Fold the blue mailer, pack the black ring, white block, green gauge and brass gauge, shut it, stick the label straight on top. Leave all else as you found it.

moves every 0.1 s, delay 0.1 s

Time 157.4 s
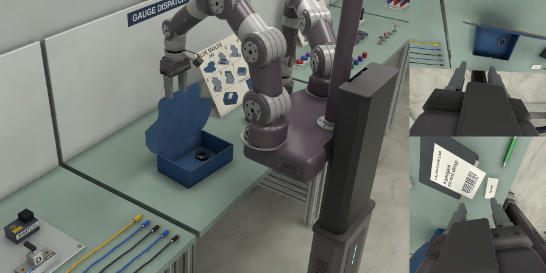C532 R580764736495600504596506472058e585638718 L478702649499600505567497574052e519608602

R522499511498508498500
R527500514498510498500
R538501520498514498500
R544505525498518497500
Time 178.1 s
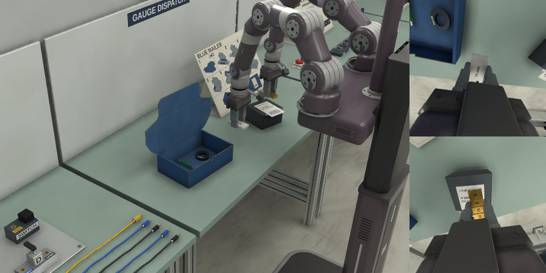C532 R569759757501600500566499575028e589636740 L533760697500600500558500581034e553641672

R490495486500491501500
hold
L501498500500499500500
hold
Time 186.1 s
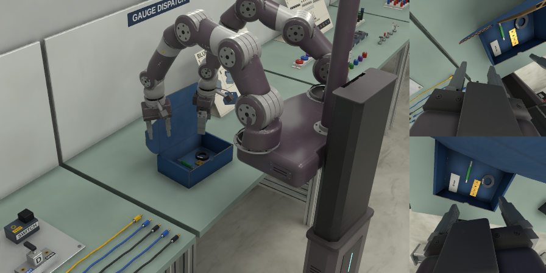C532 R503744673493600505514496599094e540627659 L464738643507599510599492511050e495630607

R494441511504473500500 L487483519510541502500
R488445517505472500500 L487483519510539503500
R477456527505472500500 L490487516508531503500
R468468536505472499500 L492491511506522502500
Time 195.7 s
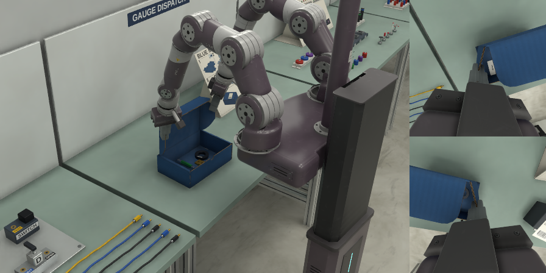C532 R512747704473596506516498599002e553631682 L466746650491596526596501528002e497633609

R499499514499470498540 L486500500498530498540
R501500506500488499540 L494501499499512500540
R501498501500498500540 L499498498500502501540
R502497498500500501540 L502497498500500501540
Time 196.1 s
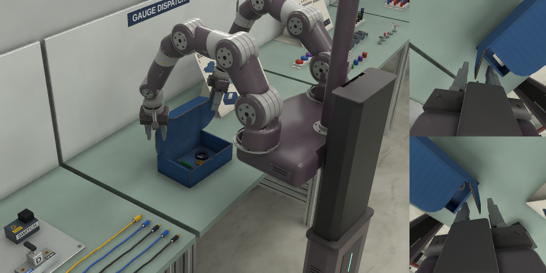C532 R511748710477597495481501598058e553633686 L461747650502597524600499493056e494636608

R502498499501500501520 L502498498500499500522
hold
L500500500500500500500
L500500500
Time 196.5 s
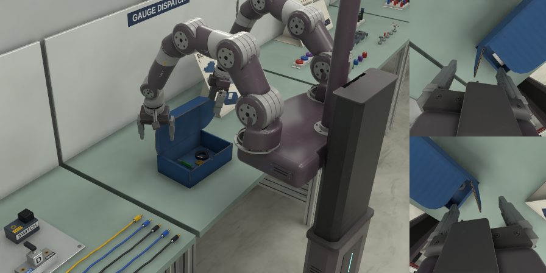C532 R512747709476597496481500598094e553633686 L461746650502597524600499494094e494636608

hold
hold
hold
hold
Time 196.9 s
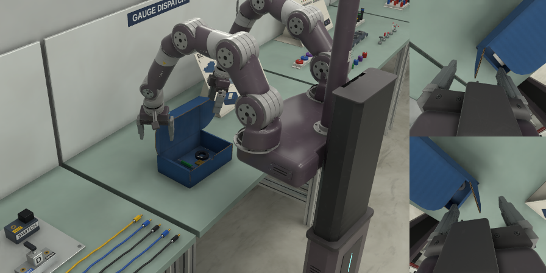C532 R512747709476597496481500598094e553633686 L461746650502597524600500494094e494636608

hold
R500499499
hold
hold
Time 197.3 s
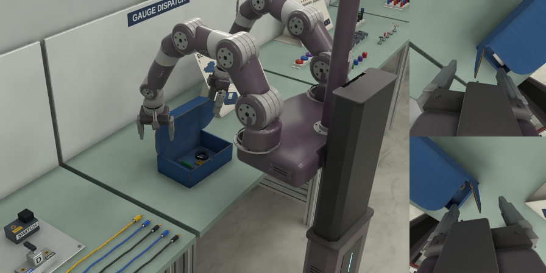C532 R512747709476597496481500598094e553633686 L461746650502597524600499494094e494636608

R503501484500511499500 L516501498499487500500
R505503471500521497500 L529503497497474500500
R504502474501520497500 L526501499497476501500
R501500483502516496500 L517500501496483502500
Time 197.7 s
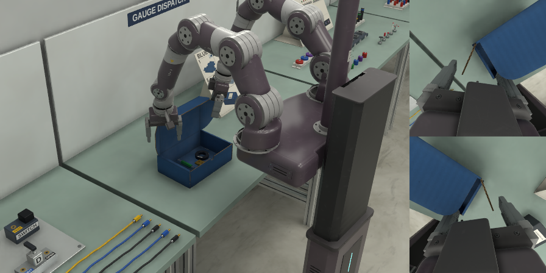C532 R513748702478598500501500600094e552631682 L469747650496598521598500518094e497634610

R501501487502510497500 L515500501497490501500
R501502487501504498500 L517501501498495501500
R501501484501501498500 L518500502498499500500
R500501482501499497500 L519500503497501500500
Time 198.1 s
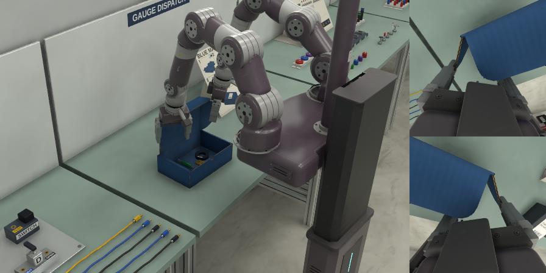C532 R513749695483598506513497599094e547628675 L477748651491598516595503531094e503630615

R500500482500494497500 L518501502497506500500
R502501483499489497500 L517502501498512499500
R500503485497485500500 L514504502500515497500
R498505487495485503500e500505504 L512506503503514495500
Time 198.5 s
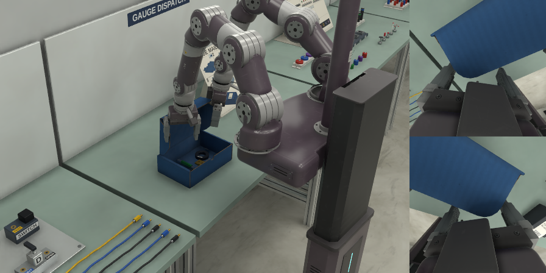C532 R513750687485599502499497600094e545628672 L484749652495599514599503517094e506630617

R495505489492491507500 L510505506507509493500
R493503492490497508500 L507503507509504492500
R494500495494499506500 L504501506506501494500
R498499498 L501499502502500498500
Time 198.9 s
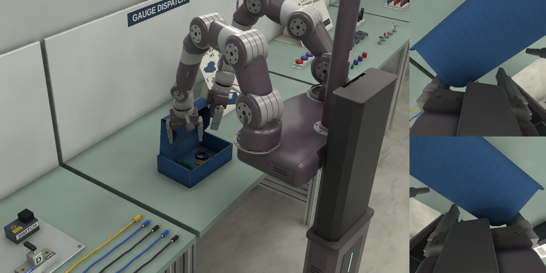C532 R511751684477597491491507599094e547631674 L487750654505597524599492509094e505635613

R505498505504501497500 L496497494497498504500
R511495513508504494500 L489495488494496508500
R510493521507506497500 L481493488496495507500
R507492527505506501500 L475492489500494504500
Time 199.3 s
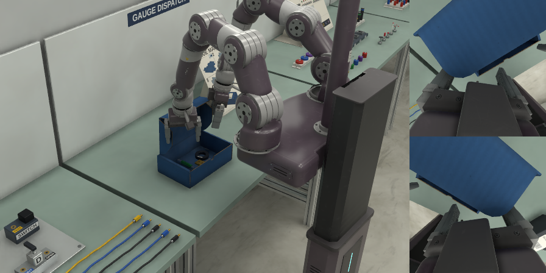C532 R513750688481598499495501600094e547629674 L483749651498598519599500513094e505632615

R506490524502502502500 L477489492502498502500
R504484519499497503500 L481484494503503500500
R498471519498495503500 L481472498502505499500
R494461521499493501500 L478461503502507499500
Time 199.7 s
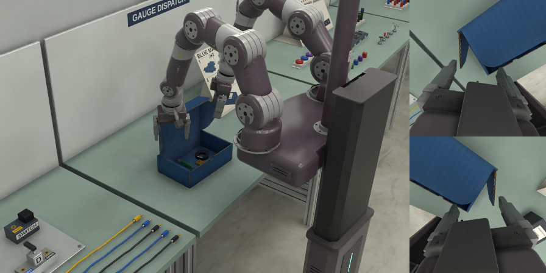C532 R514744699477597500495499600094e551626679 L473743648496597522599501514094e502629610

R493463523500492501500 L476462506502508499500
R493471522500493501500 L477470506501507500500
R495483513 L486484503500504500500
R498494504500499500500
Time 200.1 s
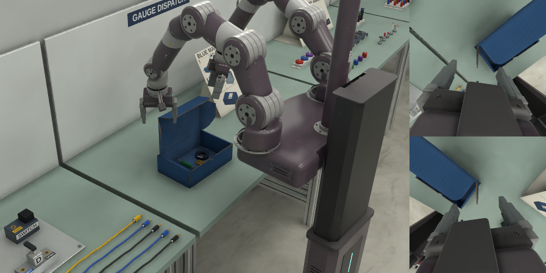C532 R511729708476597496485500599094e557619680 L463728650500597524600499503094e499623605

L500498500
hold
hold
hold
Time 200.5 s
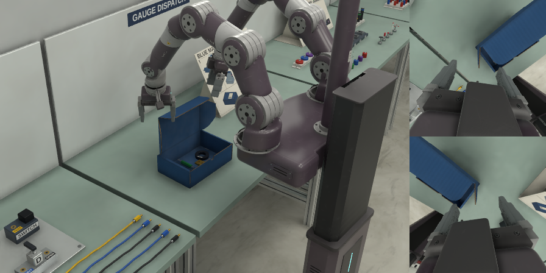C532 R510729709476597496485500599094e557619680 L463728651500597524600499503094e499623605

R495499499495518498500 L500499505499482495500
R488499500490535496500 L499498512498464490500
R486499500489541495500 L498499514498459488500
R486498500489542495500 L498499514497458488500
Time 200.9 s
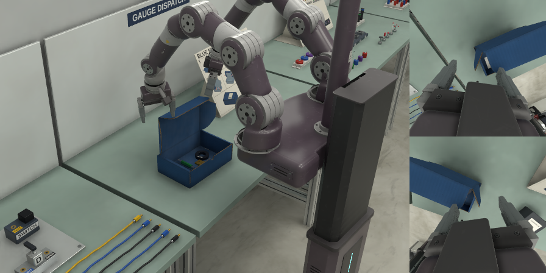C532 R507729709478597495519509598094e556621681 L462728654501597522592490537094e499623607

R487497500490542495500 L499498513497458489500
R487497499490541495500 L499497513497458490500
R487497499490542495500 L499498513496458490500
R487501500492539495500 L499501512496461490500
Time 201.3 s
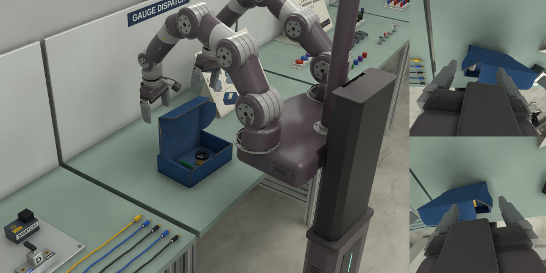C532 R500728709482598491580519557094e551625681 L461727661505598519541481589094e496627613

R492517500495524496500 L500517507498476494500
R498532499 L500532502
R501534499 L501534499
R501528498500500501500 L503528498501499500500
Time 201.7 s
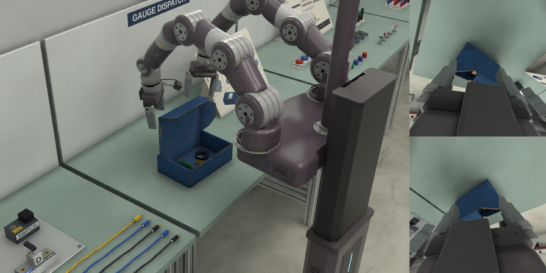C532 R498739709484598490591518538094e546634683 L460738663507598518520481596094e493635617

R501514491499504502500 L509515500502496499500
R501503483496508502485 L516504501502493497485
R503500484495510502500 L517499499502490495500
R505501487494512502473 L514501497503488495470
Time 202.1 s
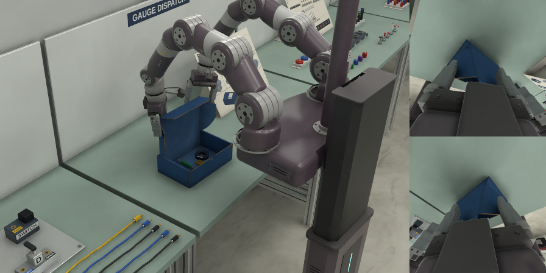C532 R498744704481597487594522527079e546635683 L465743664509597521509478597079e494636617

R506504489495512501500 L511504496502488495500
R507506489496510500495 L512507494501489495495
R513512487497507500500 L515512489500492497500
R519517485498504500500 L518516483
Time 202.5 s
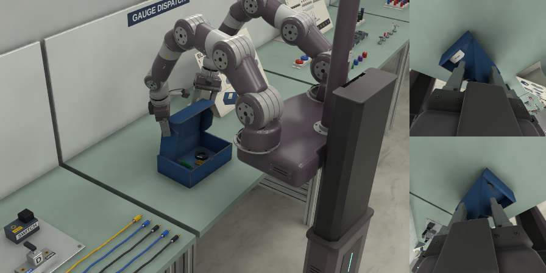C532 R500746700478596485596524512057e546635683 L470745662511596525493476597057e494636616

R519518486499503500500 L518518483500498499500
R517518488499502500497 L516519484499498499500
R514521490499503499500 L513522486499497499497
R511523491499504499506 L510524489499496499510
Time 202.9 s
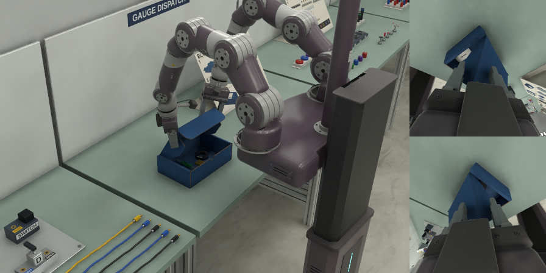C532 R509756694478596484597523507055e546638684 L477755655511596525488476596055e495639615

R508523493500503500500 L508525491499497499505
R507520496500502500514 L506522494
R507503500 L504514493499502502500
R508482502 L501505493498507504505
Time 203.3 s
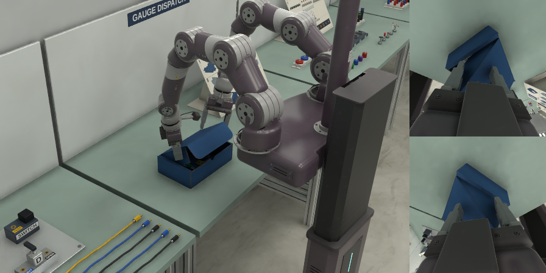C532 R512763693478596484597523503075e546643685 L479764652511596525487477596061e495646616

R513468496503498500500 L499501492497513506500
R518464485506496499460 L497500492497516507515
R520472463509495498460e505465467 L495500493497517507500
R521486443510494498460 L494500495497517507512
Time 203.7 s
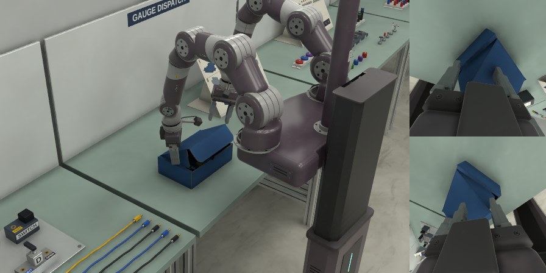C532 R519750685479597492597522510035e550628676 L478764650507598519510480597078e495645616

R522502439507495498465 L495500495498513505500
R522514443 L498499497498508503500
R517525456 L499499498498505502503
R508537479
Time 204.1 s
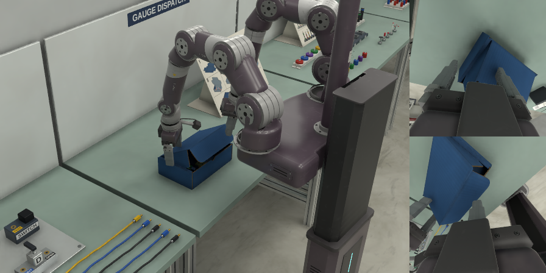C532 R527755662481598498597519515000e557632656 L476764648504599516525483595094e495645617

R498537499
R488525510
R483512514
R482506514
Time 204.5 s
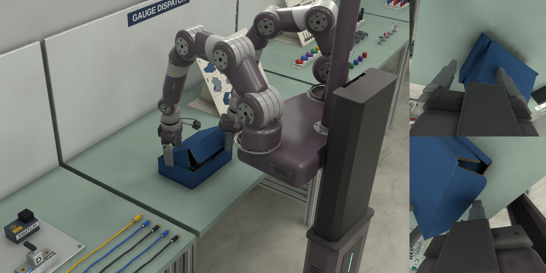C532 R523767665482598496597518515000e552644659 L476763649504599516526483595094e495644617

R486505511 L502503498
R493505506 L504506497
R498504502 L505509496
R500503501 L505511495
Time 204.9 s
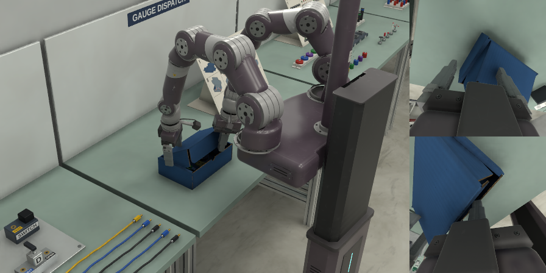C532 R519770667482598496597518515000e548647662 L476764648504598517525483595094e495645617

R501501500 L504512495
R503499498 L504512496
R503497497 L503511496
L502506497
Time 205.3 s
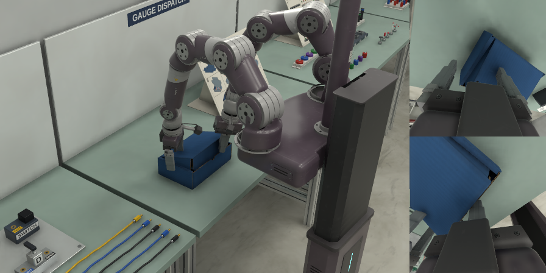C532 R520770667482598497597519515000e549647661 L477768648504598517525483595094e495649617

hold
hold
R508487493 L502508497
R515475490501498500520 L503513497
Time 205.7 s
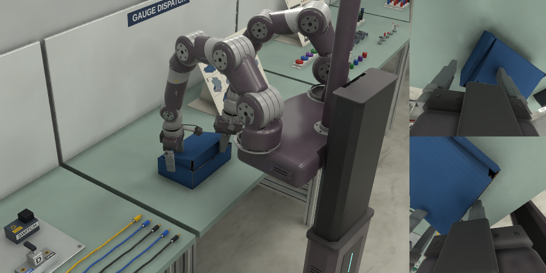C532 R521768666481598497597519515000e551645660 L478770647505599516526483595094e495650617

R517474508503487497500 L502511497
R514477531505475494500 L501507498
R511482536504473493500 L501506499
R509487528503479494500 L501504499
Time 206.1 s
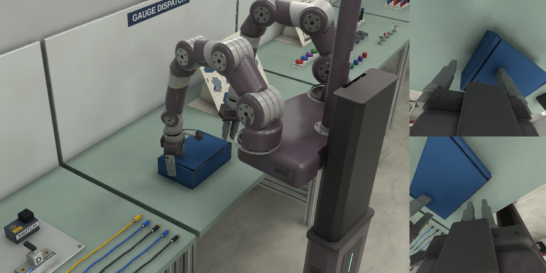C532 R527757675488599498589512544020e549633668 L478774647504599516525483595093e494653618

R508490521502484495500 L501502499
R508490518502485495500 L501501499
R508491518502485496500 L501502499
R509491520502484496500
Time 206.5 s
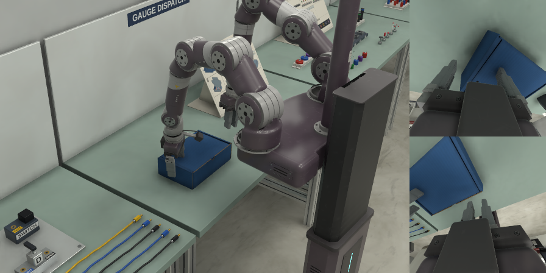C532 R529753685494600498576506564020e546627676 L478774647504599516526483595094e495654618

R509489523502482495500
R508490520502486495500
R504495510501493497500
R501498502
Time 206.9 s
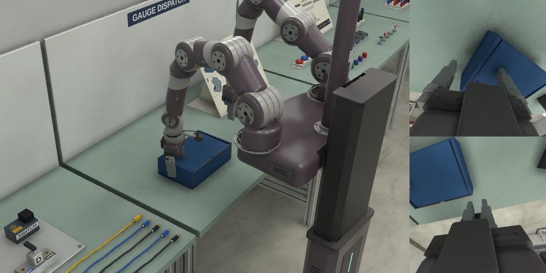C532 R531749692500600499563501578020e549625679 L478774647504599516526483595093e495654618

hold
L501499499
L501494499
L501481498498503501500
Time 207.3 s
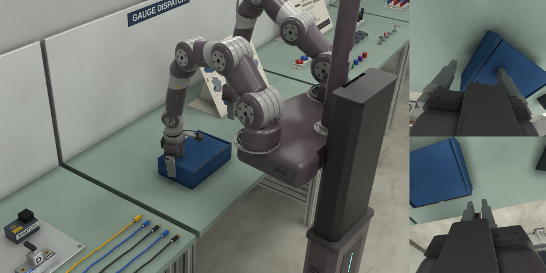C532 R531749692500600499562500578020e549625679 L478773647504599516526484595094e495653618

L503463494497509502500
L508454487495516503460
L514455478492523504460
L515463475492524503460
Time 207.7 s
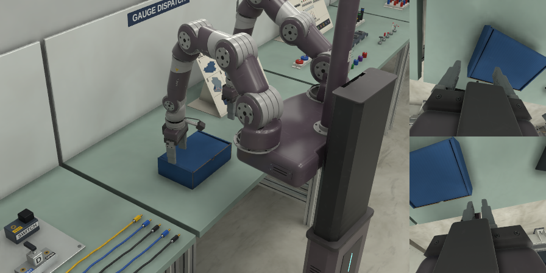C532 R531749692500600499562500578020e549625679 L481756641502600508548492588053e499635616

L512473479493520502466
L507483486495513501500
hold
L501498498
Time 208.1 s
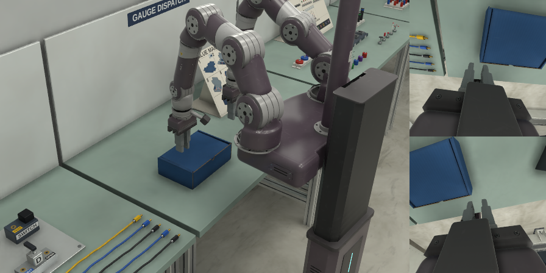C532 R531749692500600499562500578020e549625679 L484748635500600501564499577019e502627614

hold
hold
hold
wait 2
R501500501501500501500
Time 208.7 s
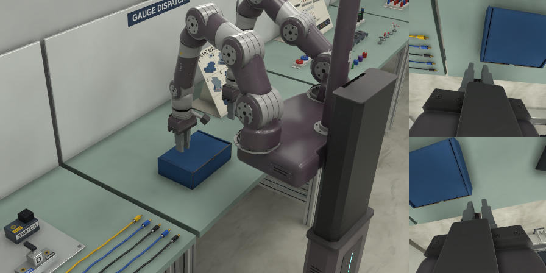C532 R531749692500600499562500578020e549625679 L484748635500600501564499577019e503627614

R502503509502497502500
R503507523505493504500
R506511539508488506500
R510514553512483509500
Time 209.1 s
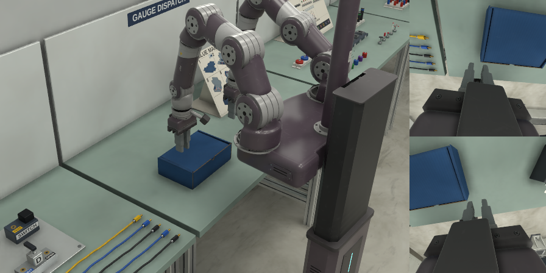C532 R531751699496600504556499583020e550627682 L484748635500600501564499577019e503627614

R515516563516478511500
R521516569519474511500
R528514571523471512500
R534512564527470512500
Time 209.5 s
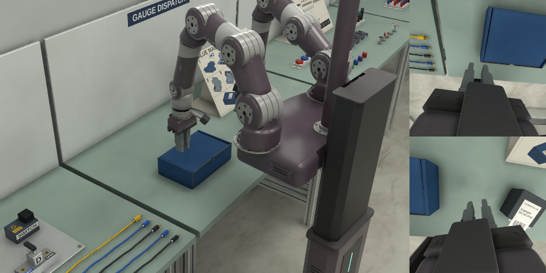C532 R538759727475594523525484595020e560635698 L484748635500600501564499577019e503627614

R540507554531470512500
R544501542534471512500
R547494527537475512500
R548487513538480511500
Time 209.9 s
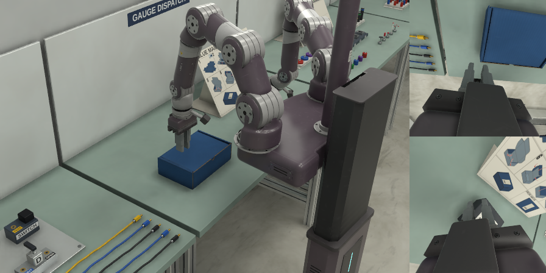C532 R558761750441566546489437577020e594654717 L485748635500600501564499577019e503627614

R548481501538485511500
R546477491537490511500
R543475484535495510500
R539475481531500508500e546527468 Le500500502
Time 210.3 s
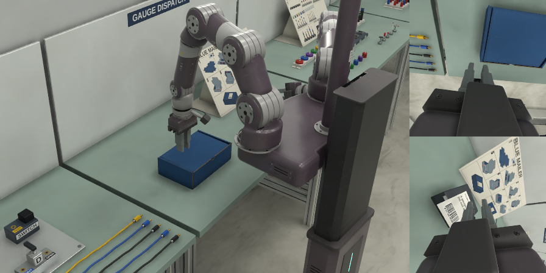C532 R579752748425527561491405531020e623668716 L485748635500600501564499577019e503627614

R533477481525502507500e534522467 Le499500502
R527479480521503506500e528518473
R518486486514503504500
R509493494507501502500
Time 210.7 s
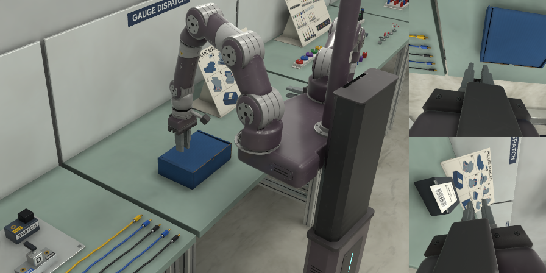C532 R590745742426504568499400504020e634674707 L485748635500600501564499577019e502627614

hold
hold
hold
hold
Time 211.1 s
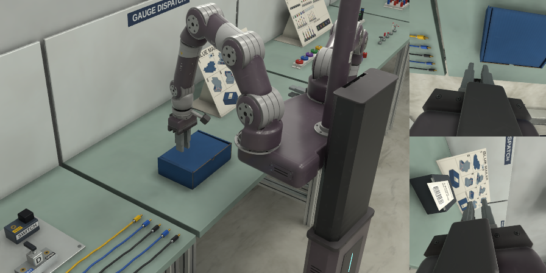C532 R591744741427500568500400500020e636675706 L485748635500600501564499577019e502627614

hold
hold
R500498498
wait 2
R500499498
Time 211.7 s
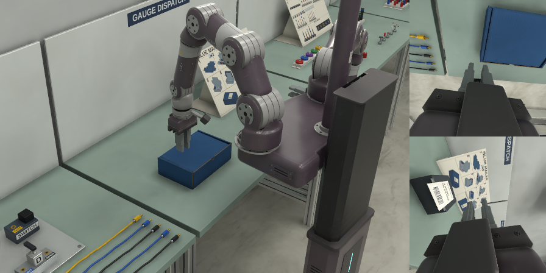C532 R591744741427500568500400500020e636675706 L485748635500600501564499577019e502627614

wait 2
B492497508
B479493520
B469490529
R505497496 B469490529
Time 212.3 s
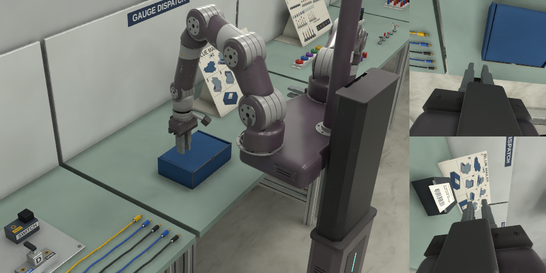C532 R590744739424501565499400500020e638675705 L488749629501600500561499579019e509627606

B478493520
hold
hold
hold
